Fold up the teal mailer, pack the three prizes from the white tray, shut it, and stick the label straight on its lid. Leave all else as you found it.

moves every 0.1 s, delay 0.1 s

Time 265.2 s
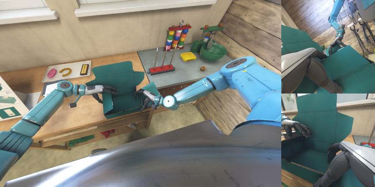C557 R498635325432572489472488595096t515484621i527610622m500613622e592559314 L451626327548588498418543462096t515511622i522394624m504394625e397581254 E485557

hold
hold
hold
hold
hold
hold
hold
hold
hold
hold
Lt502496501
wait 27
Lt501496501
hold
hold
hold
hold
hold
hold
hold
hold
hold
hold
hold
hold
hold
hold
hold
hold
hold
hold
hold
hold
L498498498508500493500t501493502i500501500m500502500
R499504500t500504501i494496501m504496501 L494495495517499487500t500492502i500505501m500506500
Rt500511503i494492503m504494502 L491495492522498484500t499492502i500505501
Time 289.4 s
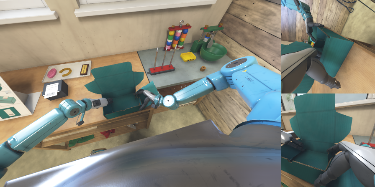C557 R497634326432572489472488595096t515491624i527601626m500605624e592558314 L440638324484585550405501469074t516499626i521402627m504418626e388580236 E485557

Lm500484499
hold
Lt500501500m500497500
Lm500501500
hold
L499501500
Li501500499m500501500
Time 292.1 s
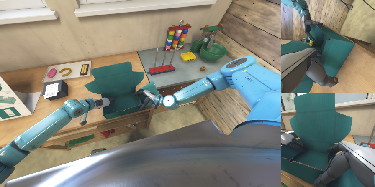C557 R497634326432572489472488595096t515491624i527601626m500606624e592558314 L442639324479585548406497466066t516487624i521403625m504410625e390583236 E485557

hold
L499501501t500498500
L499502501500501499500t500498500
L499501500t500498500
Lt500498500
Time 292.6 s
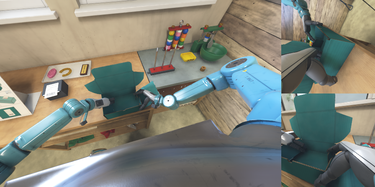C557 R497634326432572489472488595096t515491624i527601626m500606624e592558314 L442639324480585548406497466063t515484624i521403625m504410625e390583236 E485557

L499500500500500499500t500498500
Lt500498500
L499501500500501499500
L499501500t500498500
L499501500500501499500
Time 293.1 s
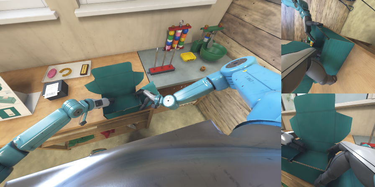C557 R497634326432572489472488595096t515491624i527601626m500605624e592558314 L442639324482585549406499467060t515482624i521403625m504409625e390582236 E485557

L499500500
L499500500501501499500t500498500
L499500500
L499500500500500499500
L499500501500500499500t500499500
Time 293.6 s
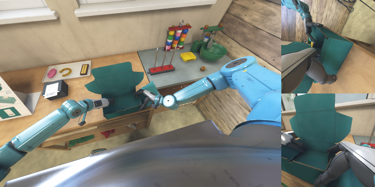C557 R497634326432572489472488595096t515491624i527601626m500605624e592558314 L441640324484585550405500468058t515480624i521402625m504409625e389582236 E485557

Lt500498500
hold
hold
Lt499499500
Lt499499500
Lt500499500
Lt500498500
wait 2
Lt500498500
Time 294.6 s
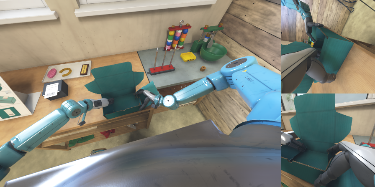C557 R497634326432572489472488595096t515491624i527601626m500605624e592558314 L441639324485585550405501469054t515475625i521402625m504409625e389581236 E485557

hold
Lt500498500
Lt500498500
hold
Lt500498500
hold
Lt500498500
hold
Lt500498500
hold
Lt499498500
hold
Lt500498500
hold
L499500500t500521500i500516500m500509500
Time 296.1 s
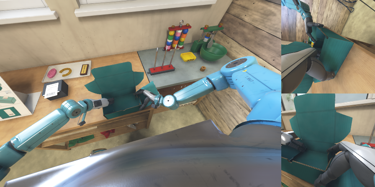C557 R497634326432572489472488595096t515491624i527601626m500606624e592558314 L441639324485585550405501469048t515469625i521402625m504409625e389581236 E485557

L497499499500499501500t500530499i500514500m500505500
L495498499499499502500t500526499i500514499
L494498499499499502500t500512499m500498500
L494499499499499502500t500502500
L496500499i500504500
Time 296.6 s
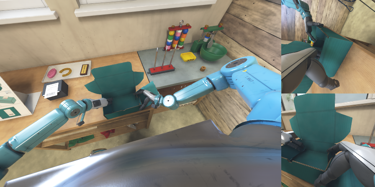C557 R497634326432572489472488595096t515491624i527601626m500605624e592558314 L439639324482585549406499467066t515496624i521415625m504413625e388581235 E485557

Lt500499500i500502501
Lt500499500
Li499501501
Lt500499500i499504500m500501500
Lt500493500i500501500m500506500
L500502500500499500500t500488500i501500500m500512500
Lt500495500i500503500m500501500
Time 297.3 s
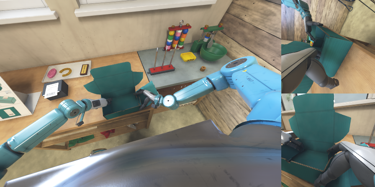C557 R497635326432572488472488595096t515491624i526601626m501606624e592558314 L439638323481585548406498467060t515491624i521415625m504416625e388581235 E485557

Lt501486499i500511499m500501499
L500501501t502476496i499520498m500504499
Lt502468492i499524496m501509498
Rt500496499i495507497m503503500 L500501501t502477493
Rt500501501i495499500m503496501 Lt498515503i501495501m500502501
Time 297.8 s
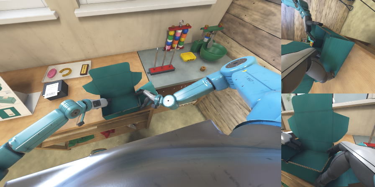C557 R497635325432572488472489595096t515491624i526601626m501606624e592558314 L439639323481585548406498466022t516465621i520432624m504424624e388581235 E485557

Rt501500500i495503498m503501500 Lt498522504i501490502
Rt500498499i497504498m503500501 L503501501t498524504i501489502
Rt500495498i496509496m503503500 Lt500509501i501493501
Rt500496498i495509496m504503500 Lt501499500
Rt500497498i494510495 Li500499500
